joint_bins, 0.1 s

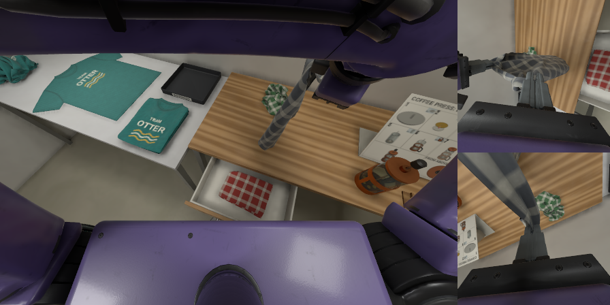R joints 138 35 58 73 78 114 -149, 585 -262 1300, 21 -8 -97, 63 78 7, 3. L joints 165 -4 73 92 -31 -62 165, 361 -194 1326, 55 -34 -76, -65 40 -65, 5. Torso joints 824. Base. Head 0 62. Camera 114 0 1522, 47 0 -88, 0 -100 0

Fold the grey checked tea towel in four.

128 128 128 128 128 128 128 0 128 128 128 128 128 128 128 0 128 128 128 128 128 128
